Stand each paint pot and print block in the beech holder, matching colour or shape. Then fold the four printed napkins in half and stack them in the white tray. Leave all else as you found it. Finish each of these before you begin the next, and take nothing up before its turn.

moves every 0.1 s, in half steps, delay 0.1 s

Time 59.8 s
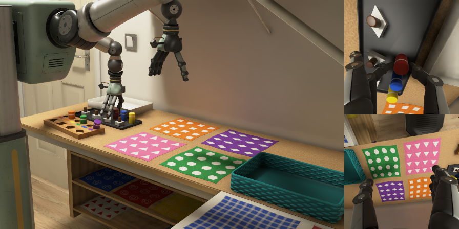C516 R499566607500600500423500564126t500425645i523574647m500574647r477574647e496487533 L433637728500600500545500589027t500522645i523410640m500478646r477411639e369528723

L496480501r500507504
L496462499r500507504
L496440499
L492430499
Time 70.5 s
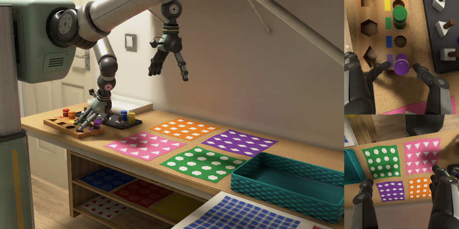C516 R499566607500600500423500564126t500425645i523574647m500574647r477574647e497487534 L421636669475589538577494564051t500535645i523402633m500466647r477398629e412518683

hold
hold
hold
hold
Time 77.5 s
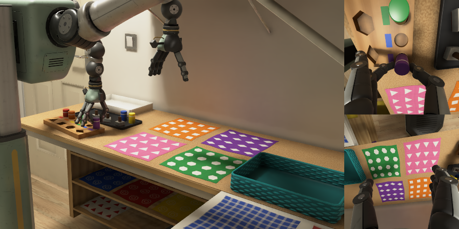C516 R500566607500600500423500564126t500425645i523574647m500574647r477574647e497487534 L419633673500600499576500564027t500524645i523416643m500479646r477422645e382513715

L498506498
L498506500
L498508500
L498508500
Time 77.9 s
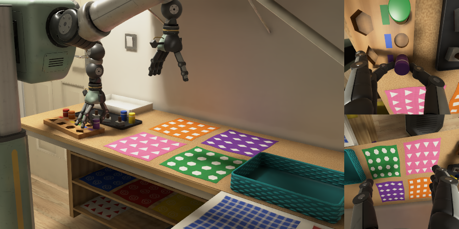C516 R500566607500600500423500564126t500425645i523574647m500574647r477574647e497487534 L419635672500600499576500565027t500524645i523416643m500479646r477422645e382514715

L498508500e497514505
hold
hold
hold
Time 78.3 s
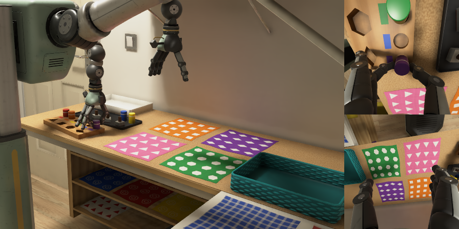C516 R500566607500600500423500564126t500425645i523574647m500574647r477574647e497487534 L419636673500600500576500564027t500524644i523416643m500479646r477422645e382516716

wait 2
Lt500496499i500498499m500507498
Lt500499500i500499500m500501500
Lt500501500m500499500
hold
Lt500501500i500501500m500499500
Lt500501500i500499500m500499500r500498499
Lt500505500i500497498m500494500r500494497
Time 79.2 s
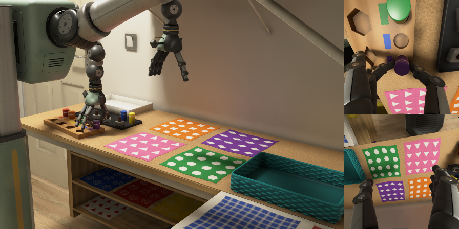C516 R500566607500600500423500564126t500425645i523574647m500574647r477574647e497487534 L419636673500600499576500564030t500525645i523416643m500477647r477422645e382516716

Lt500510500i500489493m500491500r500487493
Li500488492m500491500r500486492
Lt500506500i500490493m500494500r500487491
Li500494495r500488492
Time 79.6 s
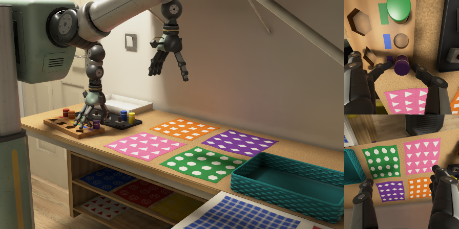C516 R499566607500600500423500564126t500425645i523574647m500574647r477574647e497487534 L419636673500600499576500564045t500533645i523407637m500470647r477411639e382516716

Li500495496r500491493
Lm500499500r500494495
Li500496497
Li500496496
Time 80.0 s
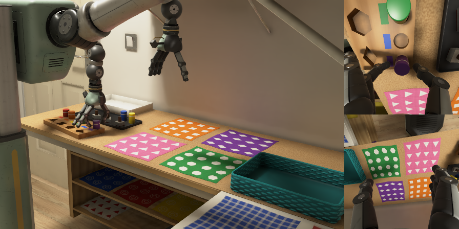C516 R500566607500600500423500564126t500425645i523574647m500574647r477574647e497487534 L419636673500600499576500564050t500535645i523401633m500467647r477399631e382516716

hold
Li500496497
Li500497498
Li500497497
hold
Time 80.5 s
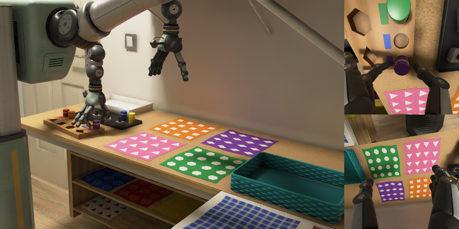C516 R500566607500600500423500564126t500425645i523574647m500574647r477574647e497487534 L419636673500600499576500564051t500535645i523398630m500467647r477398629e382516716

Li500498498
L498490500
L498472500
L501456506
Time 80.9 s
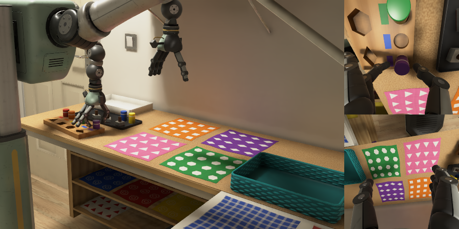C516 R500566607500600500423500564126t500425645i523574647m500574647r477574647e497487534 L419636673500600500576500564051t500535645i523400631m500467647r477398629e382516716

L507446517500498500500
L515454534500496500500
L526476551500494500500
L532494564500492500500
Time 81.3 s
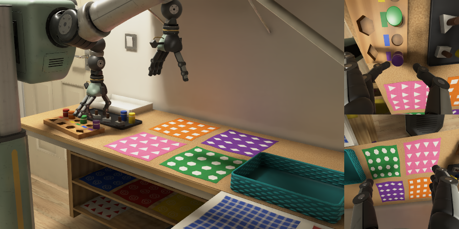C516 R499566607500600500423500564126t500425645i523574647m500574647r477574647e497487534 L421626676500600499575500566051t500535645i523399631m500467647r477398629e378508717

L534500568500492500500e494498503
L536500566500492500500
L535498564502492500500
L534500566502492500500
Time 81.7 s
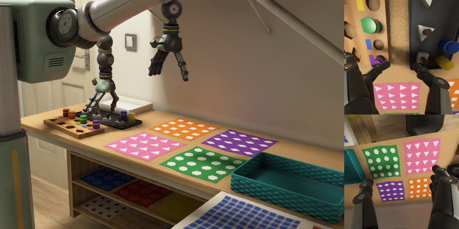C516 R500566607500600500423500564126t500425645i523574647m500574647r477574647e497487534 L429625691500600499571501570051t500535645i523399631m500467647r477398629e376508718

L534500566500492500500
L534500568500492500500
L536498566502492498500
L535502564502492498500e516528496
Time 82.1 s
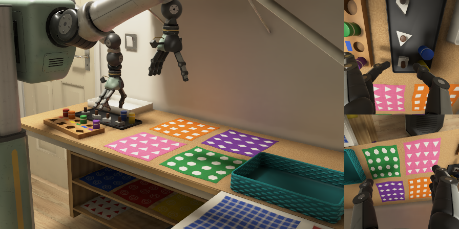C516 R499566607500600500423500564126t500425645i523574647m500574647r477574647e497487534 L437625706499600499567501574051t500535645i523399631m500467647r477398629e377510718

L531512560502492500500
L523528545500494500500
L511544523
L501548506
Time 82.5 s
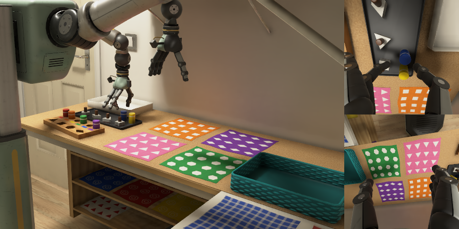C516 R500566607500600500423500564126t500425645i523574647m500574647r477574647e497487533 L444628719499600500563501578051t500535645i523399631m500467647r477398629e381515716

L498538500
L498522498
hold
hold
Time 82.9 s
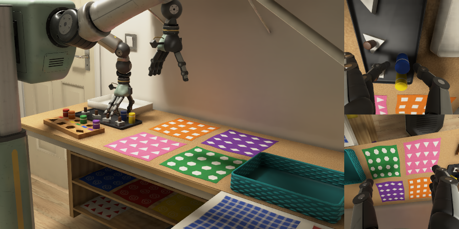C516 R499566607500600500423500564126t500425645i523574647m500574647r477574647e497487533 L444637720499600500563501578051t500535645i523399631m500467647r477398629e383522716

hold
Lt500497500i500498498m500503500
Lt500495500m500505500
Lm500505500e498512502
Lt500495500i500498498m500505500
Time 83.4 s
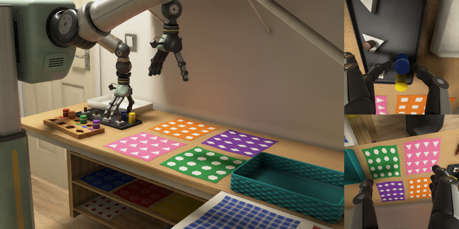C516 R500566607500600500423500564126t500425645i523574647m500574647r477574647e497487533 L444637720500600500563500578045t500532645i523400631m500470647r477398629e383522716

Lt500495500m500505500
L496500501t500495500m500505500
Lt500495500m500505500
Lt500495500m500505500
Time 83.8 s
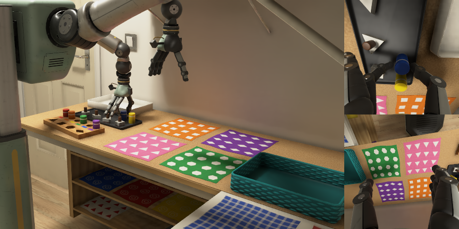C516 R499566607500600500423500564126t500425645i523574647m500574647r477574647e497487533 L444637720500600500563500578034t500527645i523400632m500475647r477398629e382523716

Lt500495500m500505500
Lt500500501m500502500
Lt500497499i500498498m500505498r500501501
Lt500494498i500501500m500510497r500503503
Lt500491497i500504503m500513496r500506505
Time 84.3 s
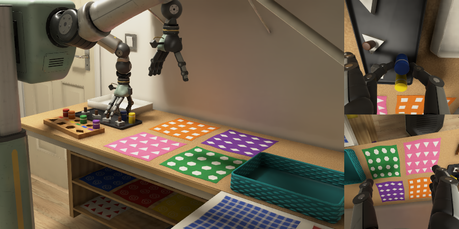C516 R499566607500600500423500564126t500425645i523574647m500574647r477574647e497487533 L444637720500600500563500578029t500525645i523400632m500478647r477398629e382523716

Li500506504r500506505
Lt500491497i500504503m500513496r500506505
Li500502502r500506505
Lr500507505
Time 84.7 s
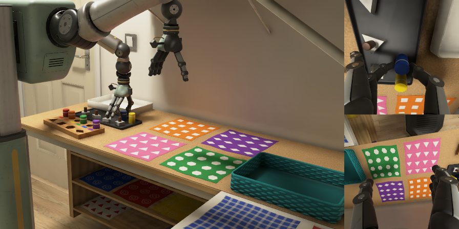C516 R500566607500600500423500564126t500425645i523574647m500574647r477574647e497487533 L444637720500600500563500578027t500524645i523410639m500479646r477404635e382523716

Li500501500r500507504
Li500501500r500506504
Li500503502r500506504
Li500505503r500506504
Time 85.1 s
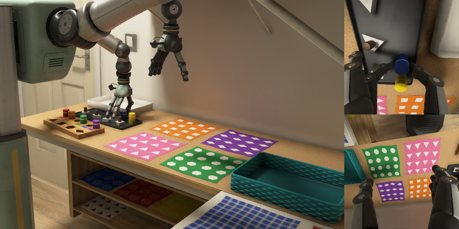C516 R500566607500600500423500564126t500425645i523574647m500574647r477574647e497487533 L444637720500600500563500578027t500524645i523412640m500479646r477412640e382523716

Lr500503501
Li500502501
Li500502501r500500499
Lr500503501
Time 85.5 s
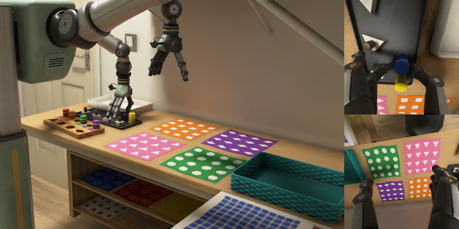C516 R500566607500600500423500564126t500425645i523574647m500574647r477574647e497487533 L444637720500600500563500578027t500524645i523416643m500479646r477417643e382523716

Li500502501r500505502
hold
hold
L498480498
